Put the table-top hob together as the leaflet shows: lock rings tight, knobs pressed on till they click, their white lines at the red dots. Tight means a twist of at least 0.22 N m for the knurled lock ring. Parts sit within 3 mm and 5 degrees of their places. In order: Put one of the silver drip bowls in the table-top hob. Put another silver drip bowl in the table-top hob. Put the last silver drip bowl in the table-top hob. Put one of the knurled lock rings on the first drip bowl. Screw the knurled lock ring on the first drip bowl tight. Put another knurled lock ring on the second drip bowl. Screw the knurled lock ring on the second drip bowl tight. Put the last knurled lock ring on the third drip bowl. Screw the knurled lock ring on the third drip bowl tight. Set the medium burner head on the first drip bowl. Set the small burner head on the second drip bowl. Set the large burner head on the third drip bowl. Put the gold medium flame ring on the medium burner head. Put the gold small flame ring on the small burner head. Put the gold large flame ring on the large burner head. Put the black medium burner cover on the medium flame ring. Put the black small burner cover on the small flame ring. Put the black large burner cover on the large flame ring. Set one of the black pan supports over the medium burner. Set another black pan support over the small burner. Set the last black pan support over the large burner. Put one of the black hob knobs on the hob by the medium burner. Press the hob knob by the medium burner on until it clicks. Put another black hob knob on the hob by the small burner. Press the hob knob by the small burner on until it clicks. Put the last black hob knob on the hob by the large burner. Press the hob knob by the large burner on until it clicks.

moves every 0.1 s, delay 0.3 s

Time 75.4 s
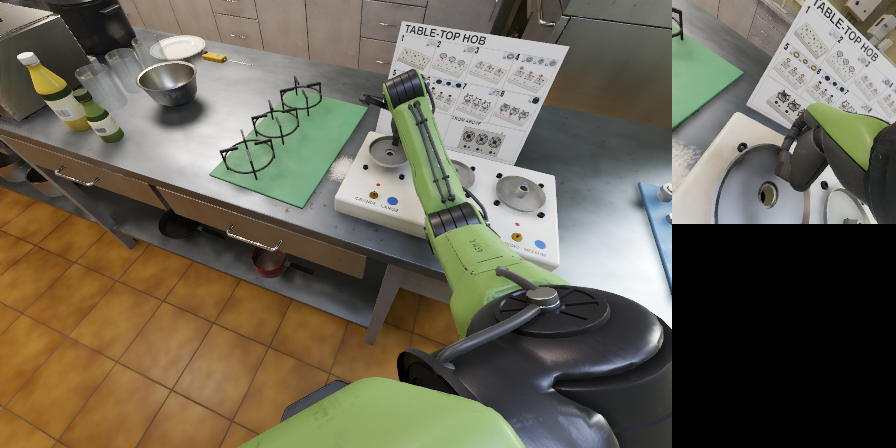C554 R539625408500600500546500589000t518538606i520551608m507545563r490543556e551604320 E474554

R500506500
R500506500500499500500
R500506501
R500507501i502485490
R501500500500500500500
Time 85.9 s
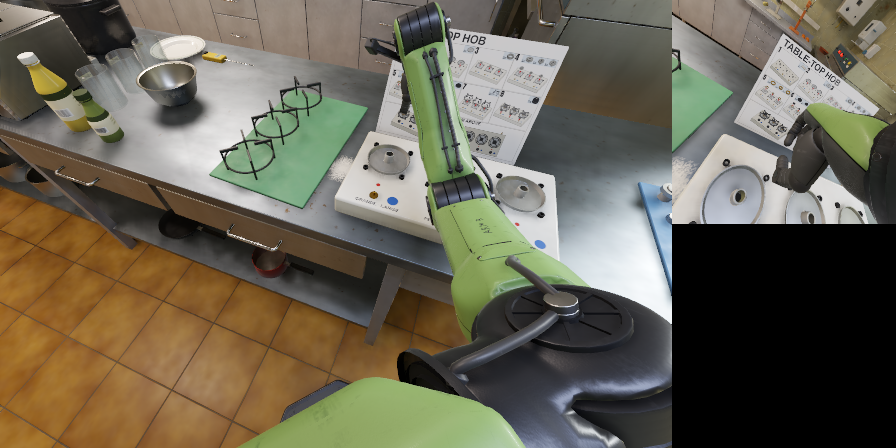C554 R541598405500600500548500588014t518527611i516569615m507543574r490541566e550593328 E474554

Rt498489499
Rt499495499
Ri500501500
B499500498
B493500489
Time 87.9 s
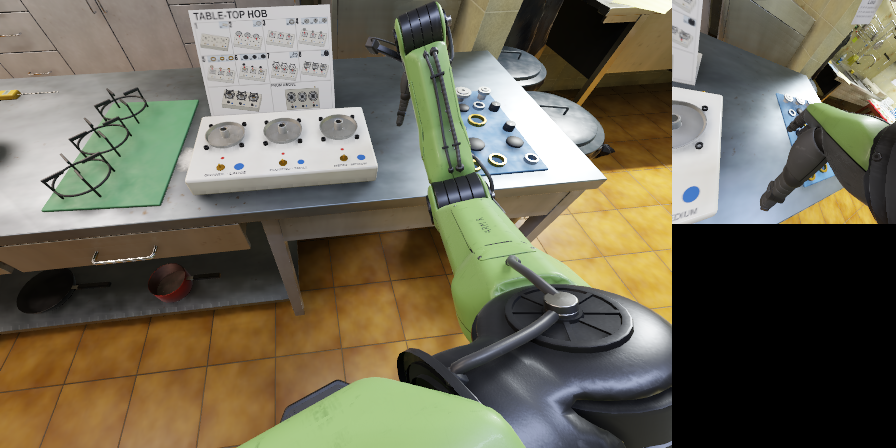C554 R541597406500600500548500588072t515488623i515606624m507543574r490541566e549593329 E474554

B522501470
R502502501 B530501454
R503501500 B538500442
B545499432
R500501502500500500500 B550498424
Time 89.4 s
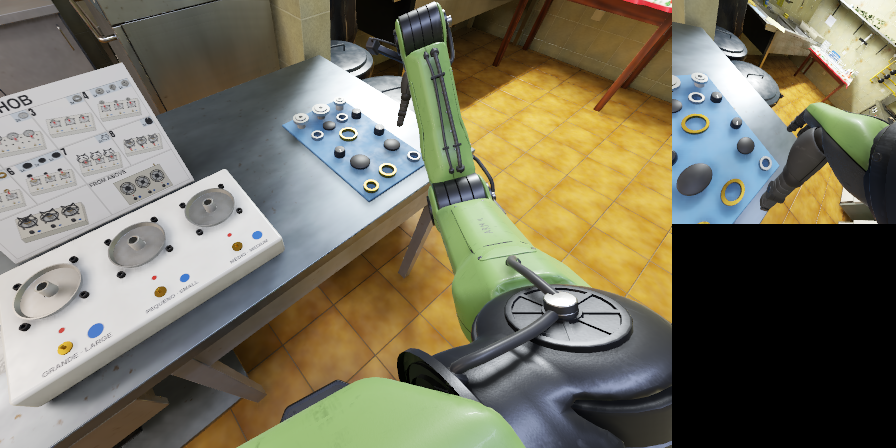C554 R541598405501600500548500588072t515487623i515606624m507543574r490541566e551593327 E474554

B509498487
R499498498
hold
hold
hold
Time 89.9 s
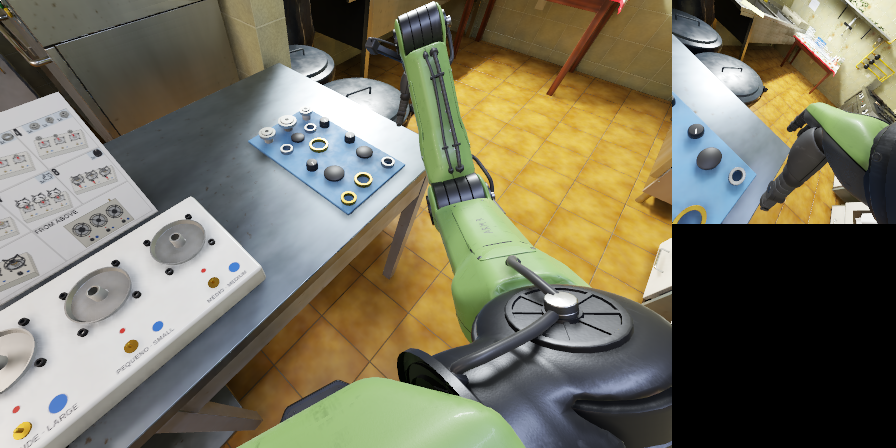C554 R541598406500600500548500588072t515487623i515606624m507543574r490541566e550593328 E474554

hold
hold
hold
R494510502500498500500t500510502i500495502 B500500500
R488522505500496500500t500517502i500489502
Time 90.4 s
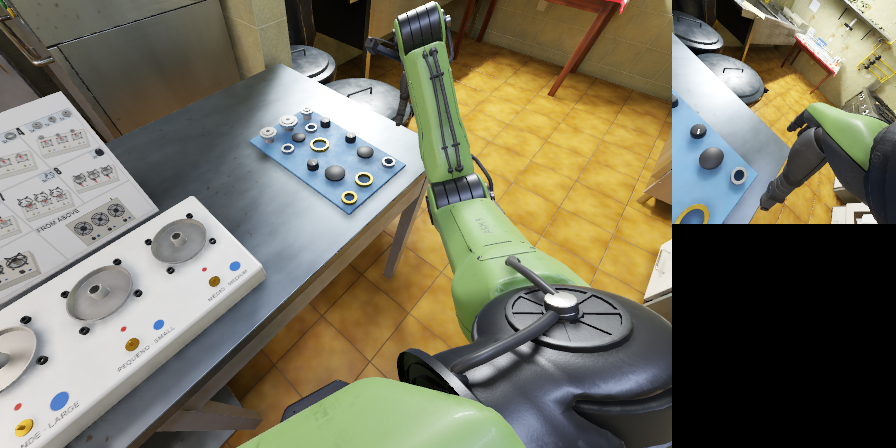C554 R540598406500600500548500588072t515487623i515606624m507543574r490541566e550593328 E474554

R487537506500495500500t500515501i500489501
R489546505500496500500t500510500i500488500
R493551502500497500500t500509499i500489499
R498550501t500505500i500488500
R499544500501499500500t500505500i500494500
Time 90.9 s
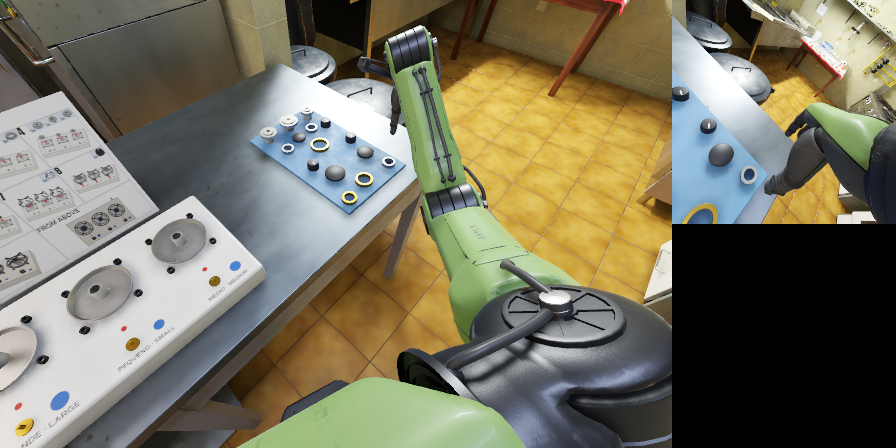C554 R536612408500600500542500591048t515505625i515592625m507543574r490541566e548599324 E474554

R499534500501498500500i500497500
R499519500500499500500t500512499i500490499m500500498r500500498
R500506500t499500500i500498500m499500500r500499500
Rt500508499i500491499m500500499r500500499
Rt500496500i500505500m500500501r500500501
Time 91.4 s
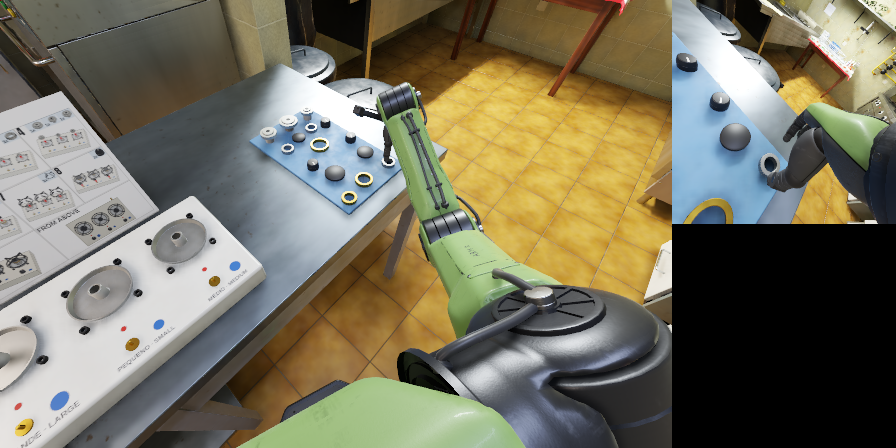C554 R535632408500600500539500592033t515514625i515579625m507543574r490541566e549606318 E474554

hold
Ri500506501
hold
hold
R500508499
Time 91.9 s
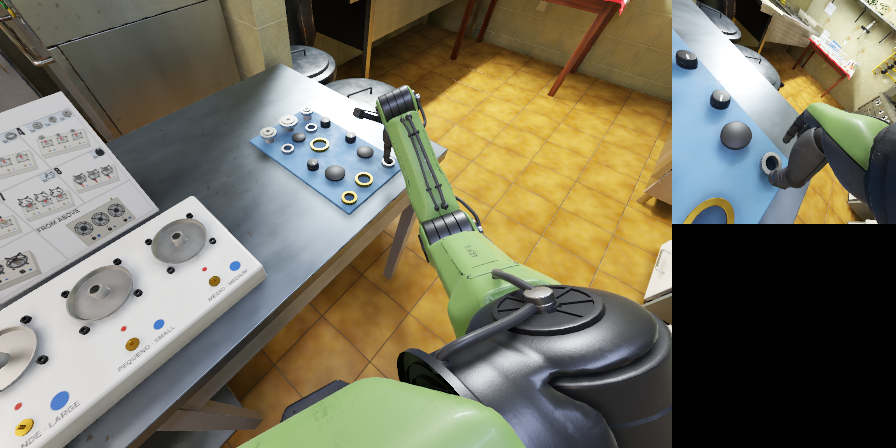C554 R535632408500600500540500592034t515513624i515581625m506543574r490540566e549606318 E474554

R500516499500499500500
R500520499500498500500
R500517499
R500510499
hold
hold
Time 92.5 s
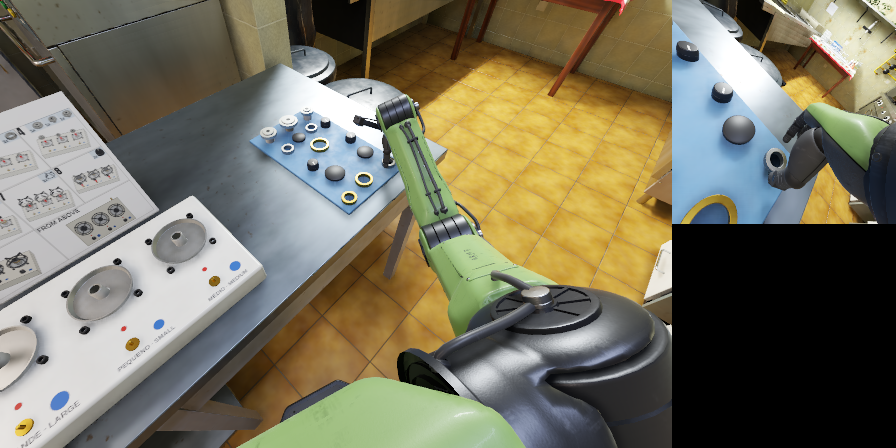C554 R535638408500600500538500592034t515513624i515581626m506543574r490540566e549609316 E474554

Rt500510500i500492500
Rt500513500i500488500
Rt500513500i500488500
Rt500501500i500497500
Rt500508498i501490497m500500499r500500498
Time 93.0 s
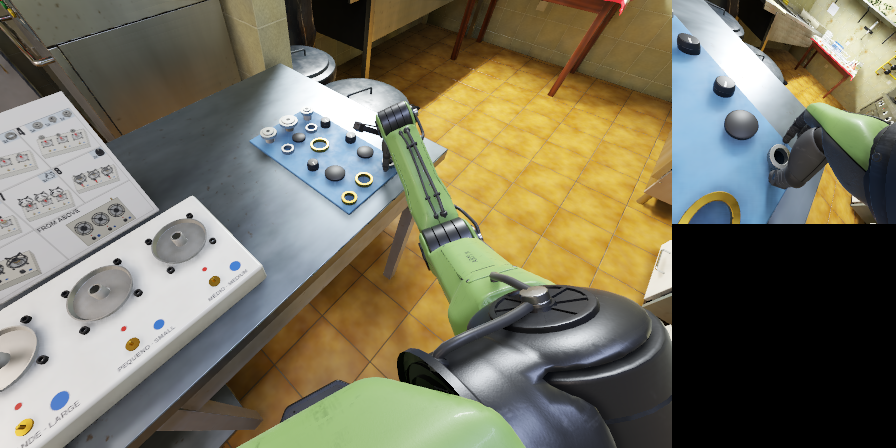C554 R535640407500600500538500592023t515520624i515574626m506543574r490540566e549609316 E474554

Rt502518495i503480494m500500497r500500497
Rt502525492i503476492
Rm500500497r500500497
Rt502525492i503476492m500500497r500500497
Rm500500497
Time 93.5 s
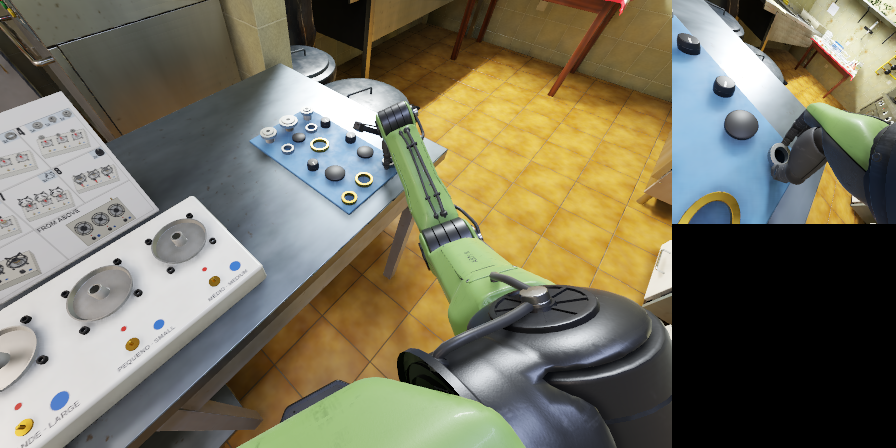C554 R535640407500600500538500592018t515524624i515570625m506543572r490540564e549609316 E474554

Rm500500497r500501497
hold
Rm500500497r500501497
R499498500
R500492500m500500497r500501498e500492500
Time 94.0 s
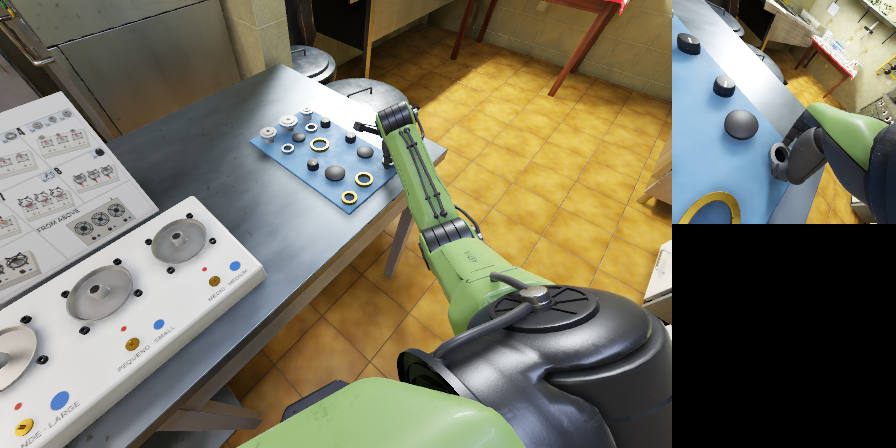C554 R535640407500600500538500592017t515524624i515570625m507543567r490541559e549609316 E474554

R500484500e500484499
R500477500e501478500
R500473499m500501499r500501499e500478501
R500474500e500478501
R500478500e500479500
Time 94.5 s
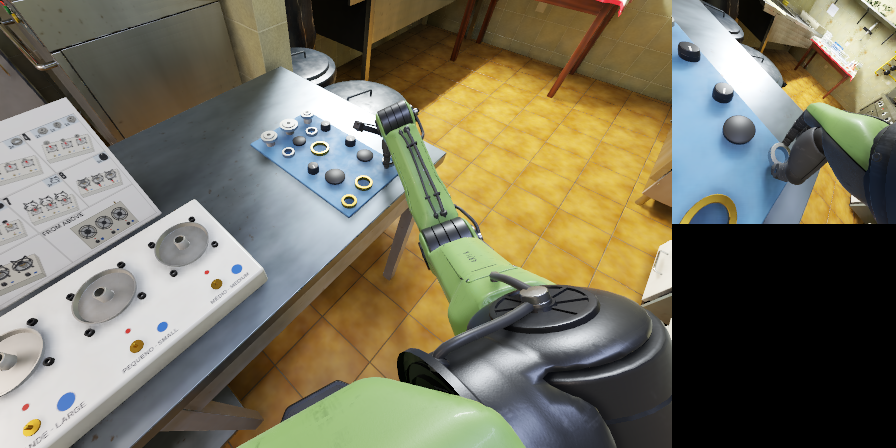C554 R535639408500600500538500592017t515524624i515570625m507544564r490542557e549609316 E474554

R500480500e500479499
R500479499e500479499
R500481499e500479499
R500488500e500484498
R500496500
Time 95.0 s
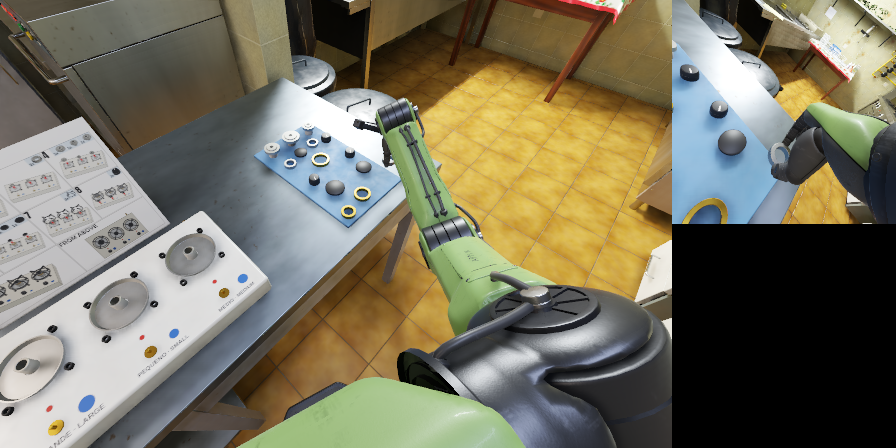C554 R535638407500600500538500592018t515524624i515570625m507544563r490543556e549608316 E474554

hold
hold
hold
hold
R500486500500501500500
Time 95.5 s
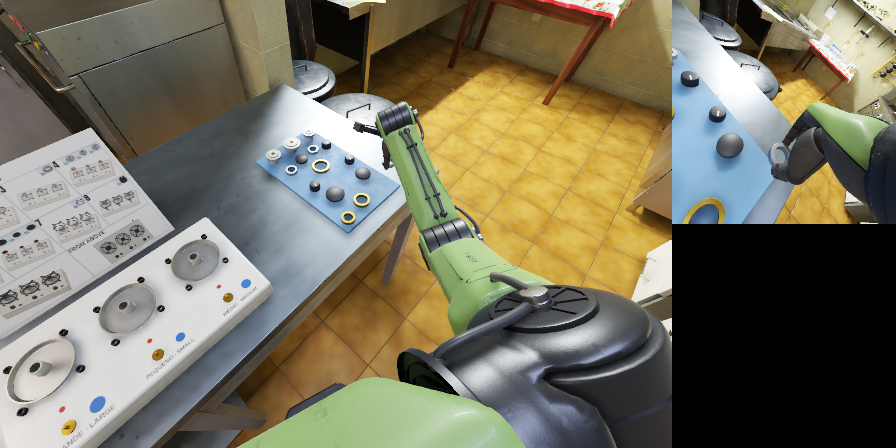C554 R535640407500600500538500592018t515524624i515570625m507544563r490543556e549609316 E474554

R499473500t501525492
R494463498
R487460496500498500500
R475465493500493500500
R464475490500488500500
R457487488500485500500
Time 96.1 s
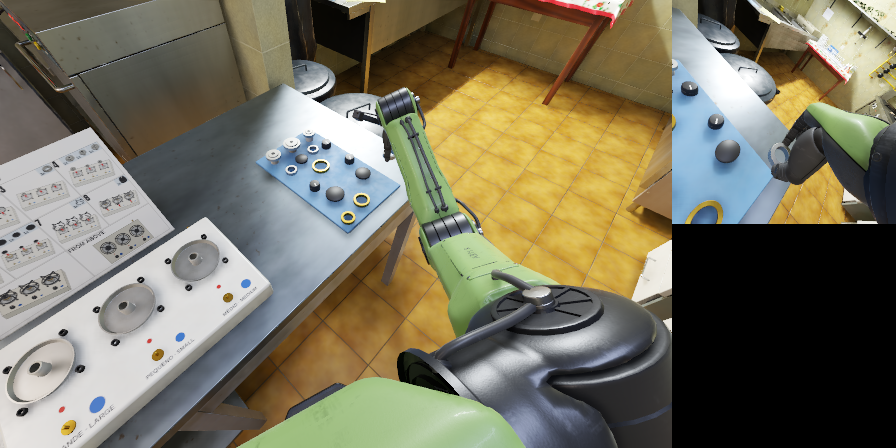C554 R534628407500600500539500592018t515524624i515570625m507544563r490543556e548606319 E474554

R454495488500483500500
R453499488499482500500
R452500488499482500500
R452500487500483500500
R452500487500483501500
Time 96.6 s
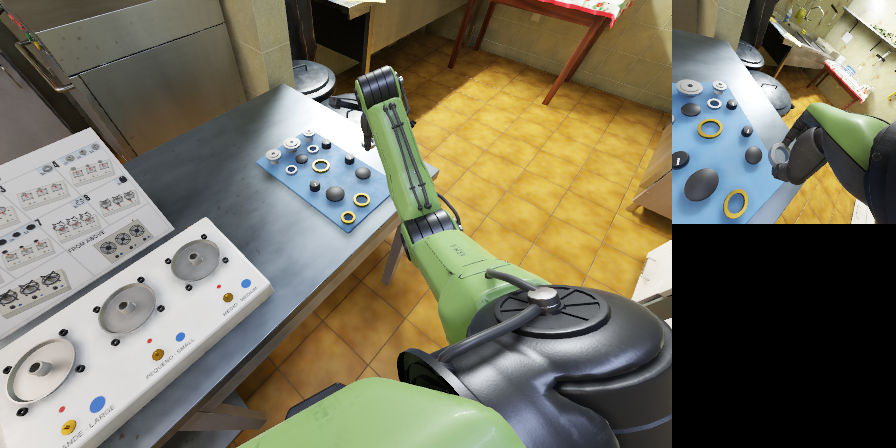C554 R514619401500600501515499599018t515524624i515570625m507544563r490543556e536608318 E474554

R452500487500483500500
R452500488500482500500
R451500487500483500500
R452500487500484501500
R456500488500485500500
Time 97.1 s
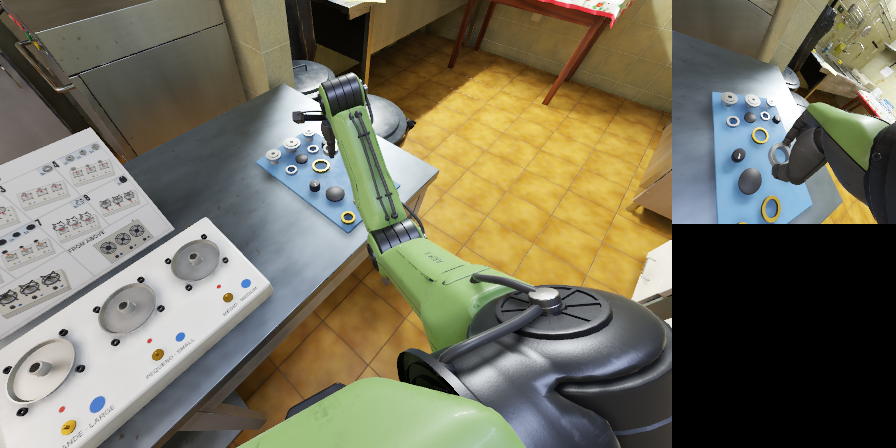C554 R489619394500600500482500598018t515524624i515570625m507544563r490543556e521610315 E474554

R462500490500487500500
R477500493500492500500
hold
R499500499
hold
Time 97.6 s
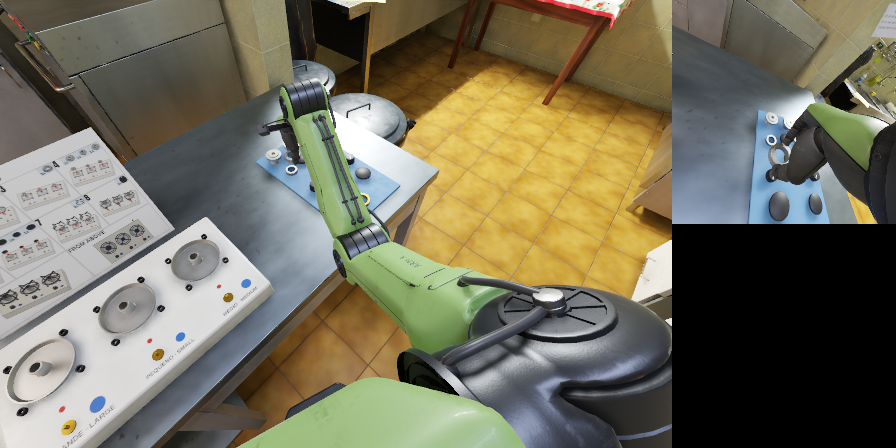C554 R467619388500600500457500590018t515524624i515570625m507544563r490543556e509608312 E474554

hold
hold
hold
hold
R500500500
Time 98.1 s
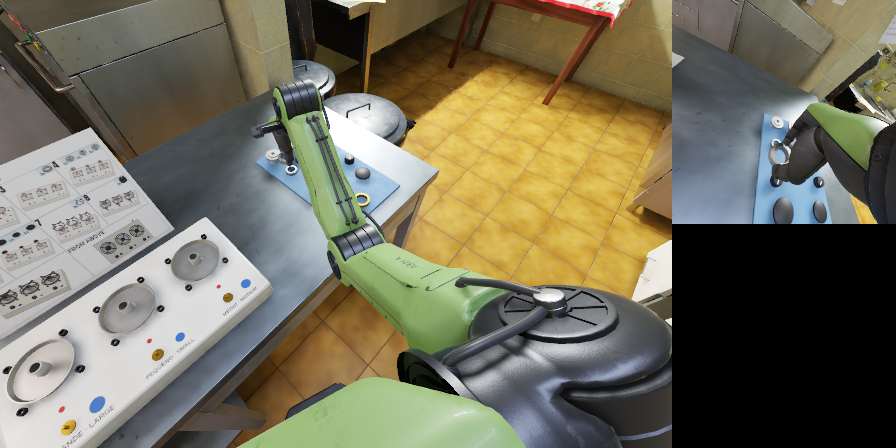C554 R466619387500600500456500590018t515524624i515570625m507544563r490543556e509608311 E474554

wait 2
B498500504
B494500514
B487500530
R499499498 B481499545
R498498497 B475499557
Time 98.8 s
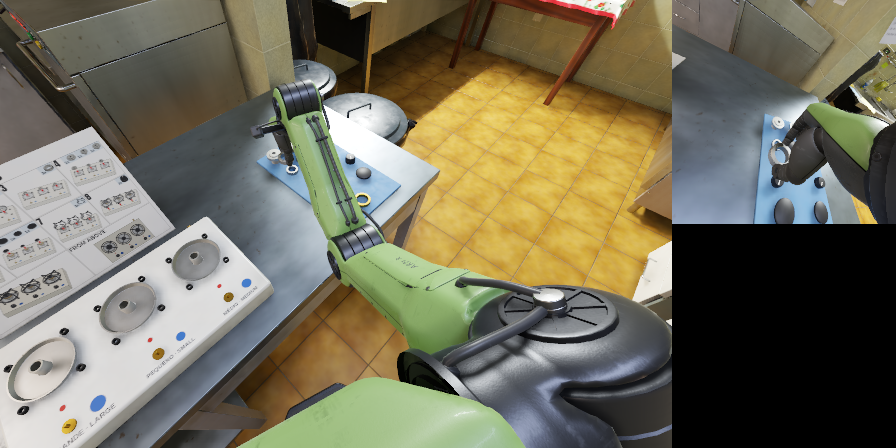C554 R466620387500600500456500590018t515524624i515570625m507544563r490543556e508608311 E474554

B472498565
R500499500500500500500 B469498571
R500500500 B469498572
R500500500 B470498569
B473498563
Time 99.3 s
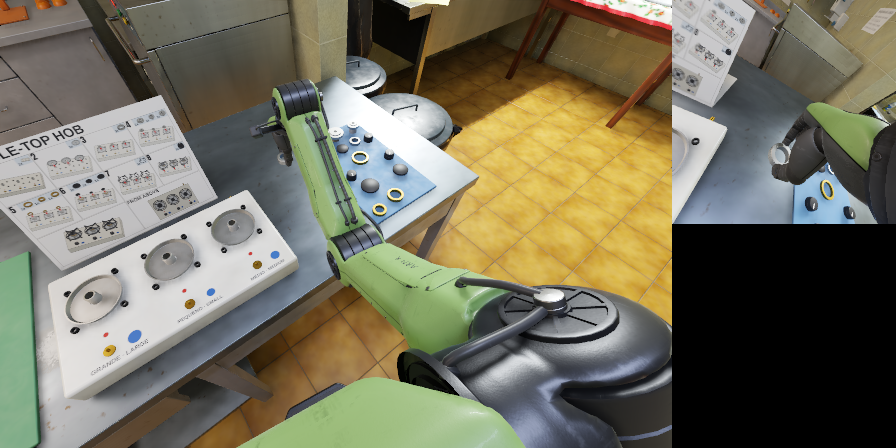C554 R466619387500600500456500590018t515524624i515570625m507544563r490543556e508608311 E474554

B477499552
R501500501 B483499539
B489499525
B496500511
R501501501
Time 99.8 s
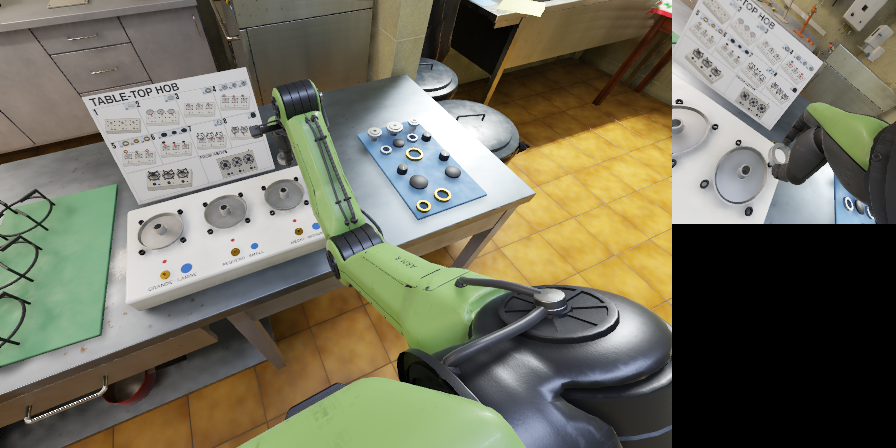C554 R466619388500600500456500590018t515524624i515570625m507544563r490543556e508608312 E474554

hold
hold
hold
R500501499
R502510499500501500500
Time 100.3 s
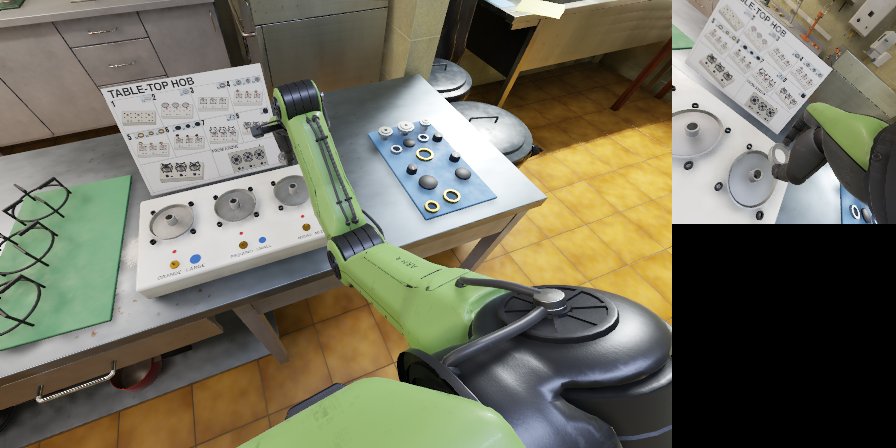C554 R466619387500600500456500590018t515524624i515570625m507544563r490543556e509608311 E474554

R504521498
R504531498500501500500
R503536498
R502535499
R501529500
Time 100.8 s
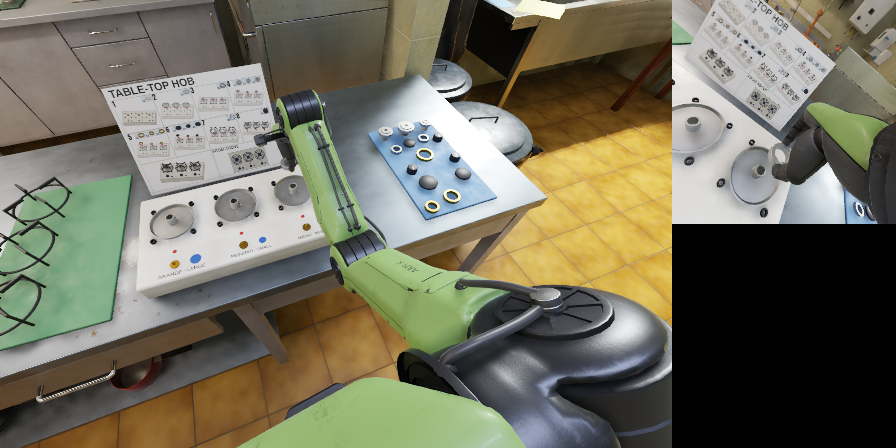C554 R468627387500600500457500590018t515524624i515570625m507544563r490543556e510612308 E474554

R500516500
hold
hold
hold
R500500500
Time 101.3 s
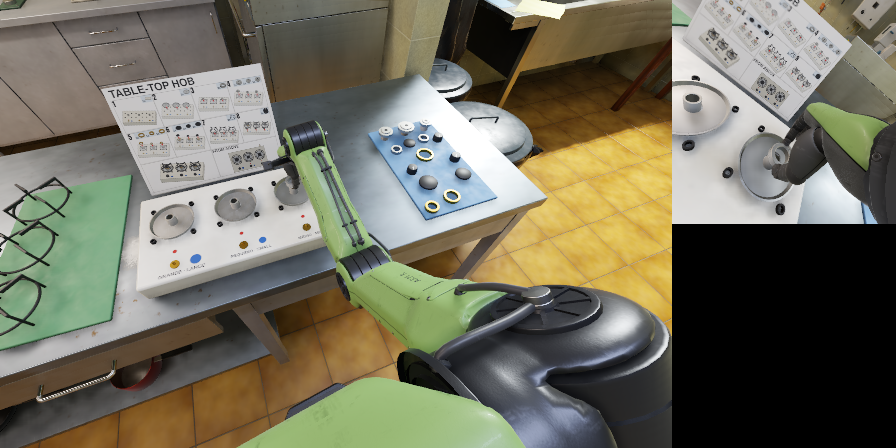C554 R468639387500600500457500590018t515524624i515570625m507544563r490543556e513615305 E474554

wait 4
R501500500
R500499500
hold
hold
R500500500
hold
R500502500
R499504499
R499506499
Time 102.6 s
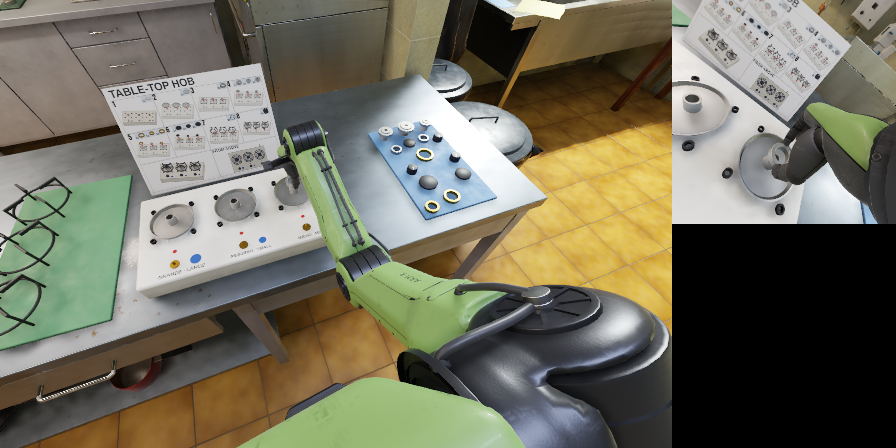C554 R468639387500600500457500590018t515524624i515570625m507544563r490543556e513615305 E474554

R499506499
R500505500
R500505500
R500505500
R500506500
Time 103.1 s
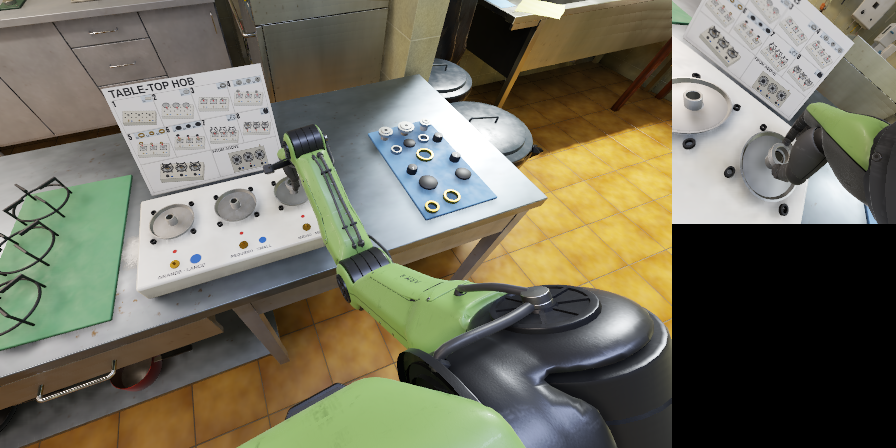C554 R468642386500600500457500590018t515524624i515570625m507544563r490543556e513616304 E474554

R500505500
R500505500
R499505500
R499505500
R500505500
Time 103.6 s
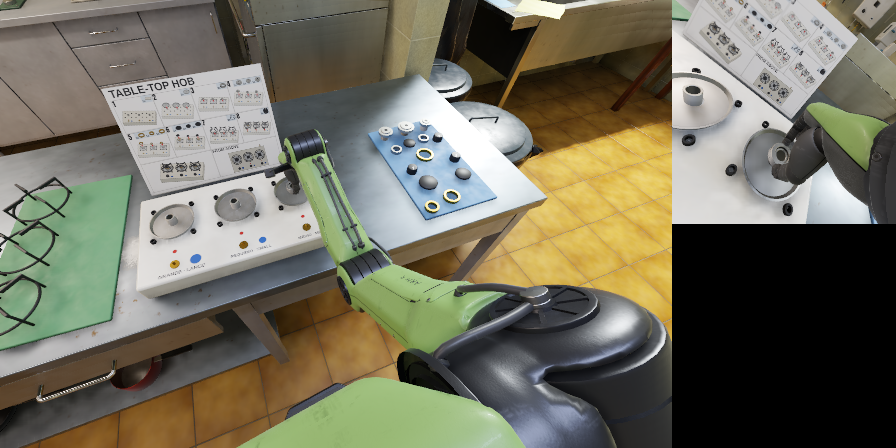C554 R468645386500600500457500590018t515524624i515570625m507544563r490543556e513617304 E474554

R500505500
hold
hold
R500503500t501513497i502488497
Rt501500500i500499500
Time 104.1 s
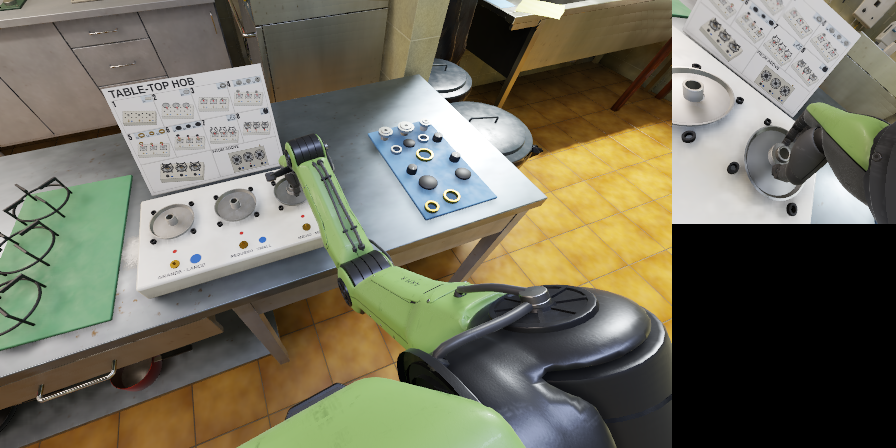C554 R468647387500600500457500590018t514524624i515570625m507544563r490543556e513617303 E474554

Rt500498500i500501500
R500503501t500497500i500502500
Rt500497500i500503500
Rt500492500i500508500m500499503r500499502
Rt500489500i500513500m500500506r500498506
R500497500t501492500i501509500m500499507r500497507
R500494500500501500500i501503500m500500506r500498506
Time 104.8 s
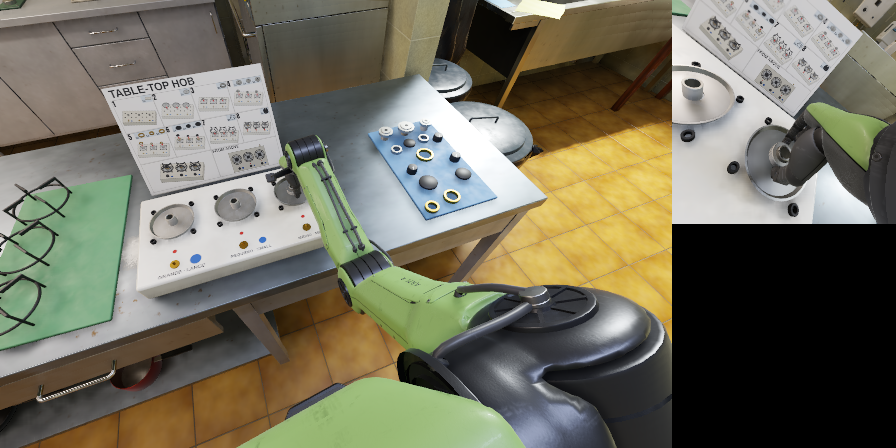C554 R468647387500600500457500590026t514519624i514575625m507544564r490543556e513617303 E474554

Rm500500505r500499504
Rr500500503
R500500500500500500500
Rm500500501
hold
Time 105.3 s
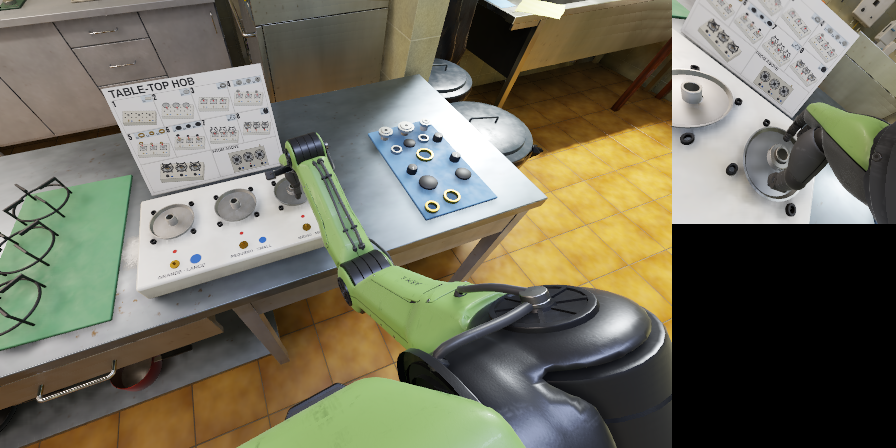C554 R468646387500600500457500591038t515511624i515583625m507544573r490540565e513617303 E474554

hold
R500502499
R500504498500499500500
R500504498
hold
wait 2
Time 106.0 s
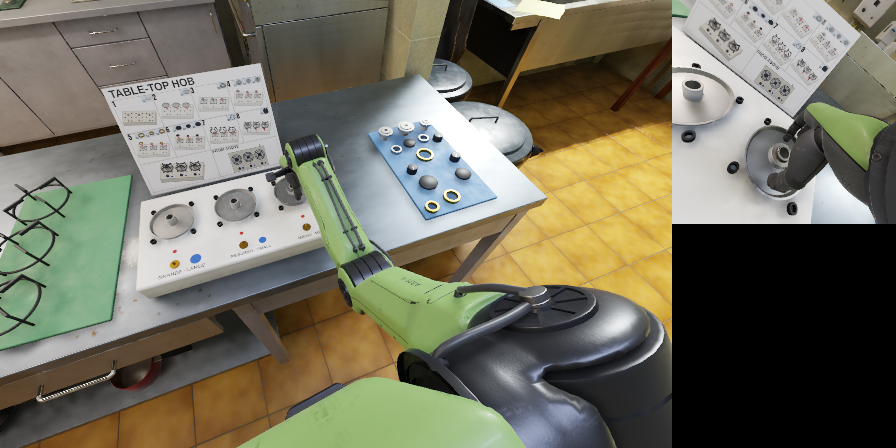C554 R468647386500600500457500590038t515510624i515583625m507544574r490540566e513617303 E474554

hold
R491497490494496497500
R486495482489493494500
R495495486491496496500
R510499493496502498500
R522500496499507500500
R529500496500509500500
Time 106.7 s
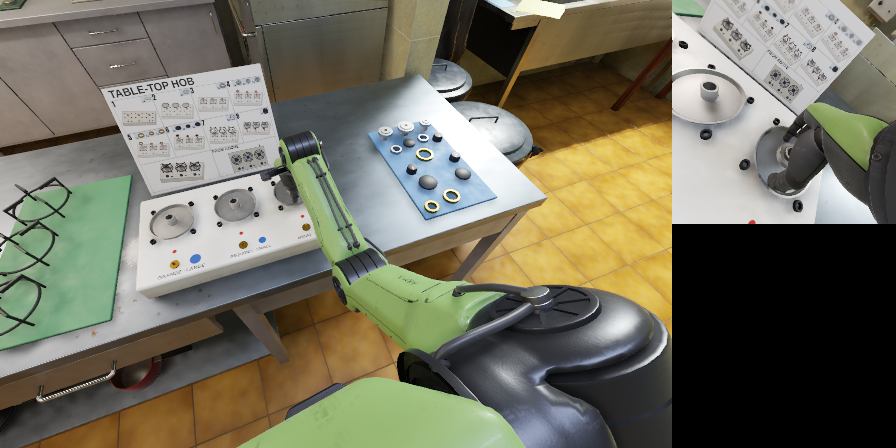C554 R465646381505599491452511587038t515511624i515583625m507544574r490540566e510615304 E474554

R533501491500509500500i498491500
R529501483499507499500i497481501
R508500473499498500500i499475502
R484499473500490500500i501483501
R467500493500487500500i500499500
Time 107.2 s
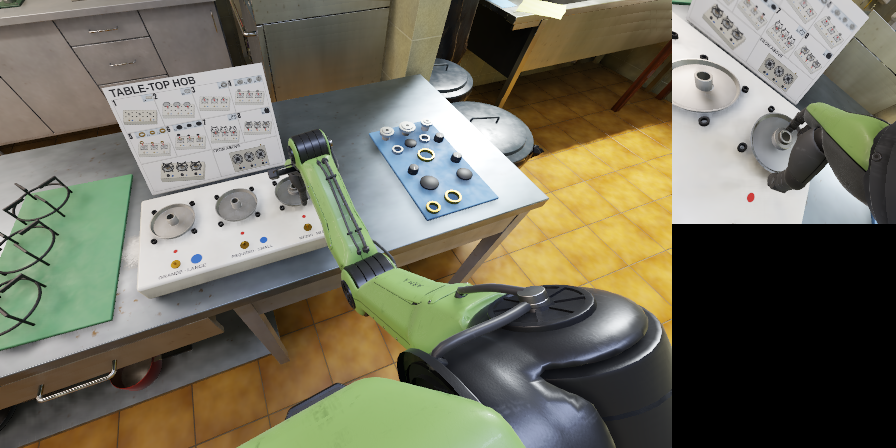C554 R477646378504599489463511592045t515511624i514597624m507544574r490540566e518620299 E474554

R464502515499490499500i501505500
R482501525499498500500i500507500
R503500523500505500500
R519499512501509500500
R529499503501510500500
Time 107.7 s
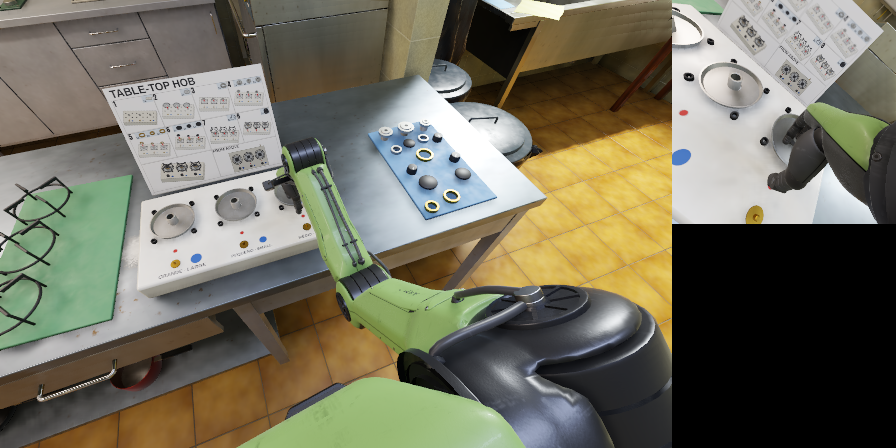C554 R467646375506599489450513586036t515511624i515580625m507544574r490540566e511617301 E474554

R534500493500510500500i498494500
R532501484500507500500i497483501
R512500474500499500500i498475502
R486499471500490500500i501478500
R467499491500488499500i500496500
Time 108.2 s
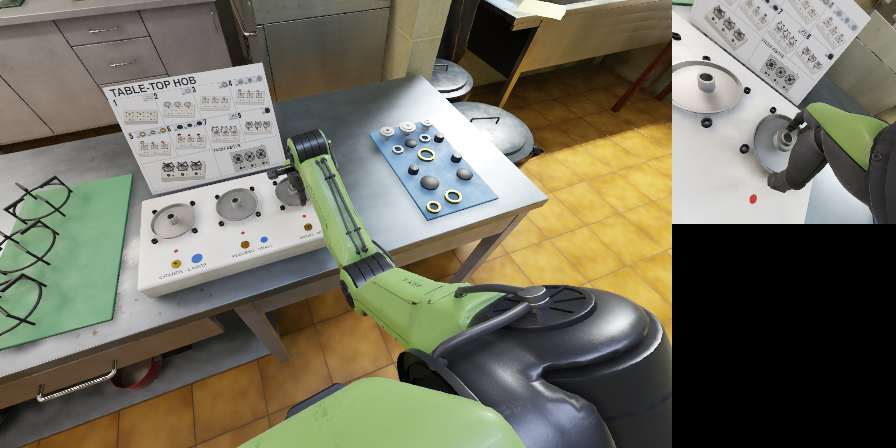C554 R476646378504599489463512592047t515511624i514601623m507544574r490540566e519620299 E474554

R465502514499490499500i501504500
R482501526499498500500i501507501
R504500523500505500500i500504500
R520499511501509500500
R529499502501510500500i498501500
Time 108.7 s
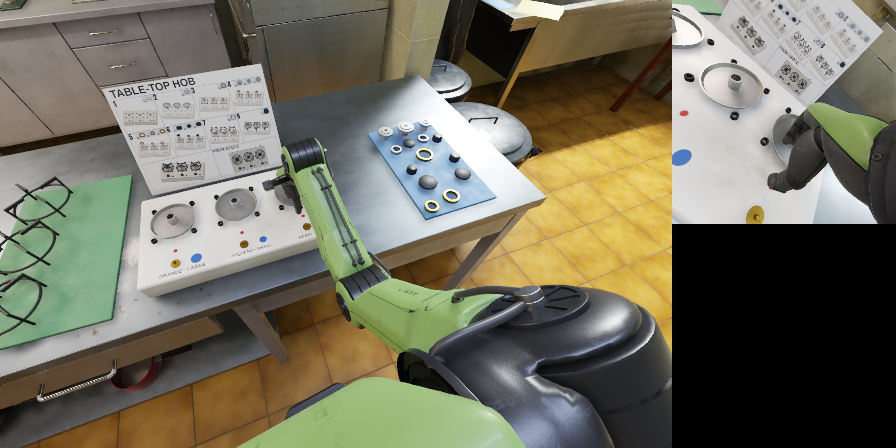C554 R467646375506599489450512586036t515511624i515580625m507544574r490540566e511617301 E474554

R534500493500510500500i498493500
R532500485499507500500i497483501
R513501474499499499500i498474502
R487500471500490500500i501477501
R467499491500488500500i500495500
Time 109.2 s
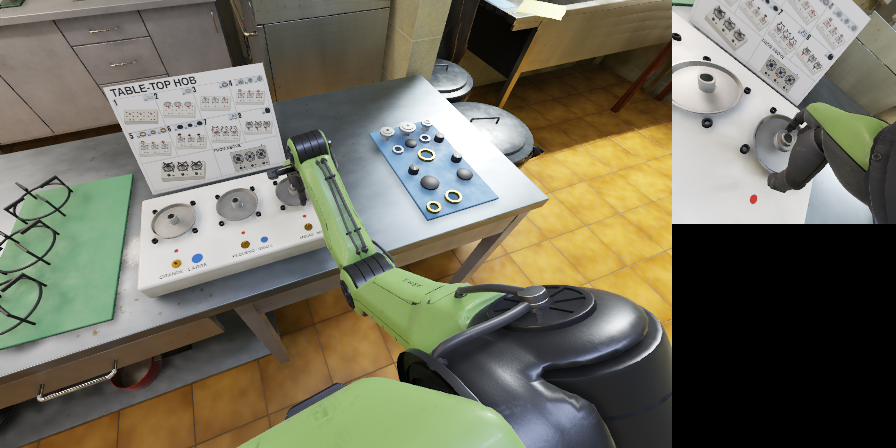C554 R476646378504599489463511592047t515511624i515601623m507544574r490540566e519620299 E474554

R464501514499490500500i500504500
R482501525499498500500i500507500
R504501523500505500500
R520499512501509500500
R530499502501510500500
